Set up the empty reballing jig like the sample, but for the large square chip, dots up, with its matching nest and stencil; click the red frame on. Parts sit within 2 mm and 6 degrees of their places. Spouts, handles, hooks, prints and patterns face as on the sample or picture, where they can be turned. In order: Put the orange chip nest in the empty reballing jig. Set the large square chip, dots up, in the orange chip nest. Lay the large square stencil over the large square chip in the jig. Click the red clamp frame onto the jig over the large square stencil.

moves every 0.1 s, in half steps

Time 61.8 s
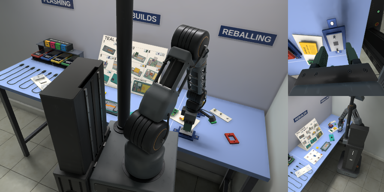C535 R569680446499600500462499408052e542559410

R534462499500518500500
R559456497500528500500
R575464498500534500500
R582474498500538498500
R583488496500538498500
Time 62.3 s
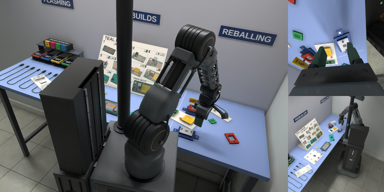C535 R585671445499600500439500421058e545558405

R579496497500538500500
R577504497500540500500
R575510498500538498500
R575516496500538498500
R575520496500538498500
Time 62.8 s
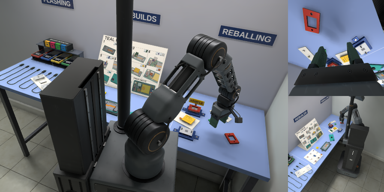C535 R606672444500600500415500447058e556565406

R577528495500538500500
R577536497500538500500
R571548497500536498500
R561554497500532498500
R539546500502522498500
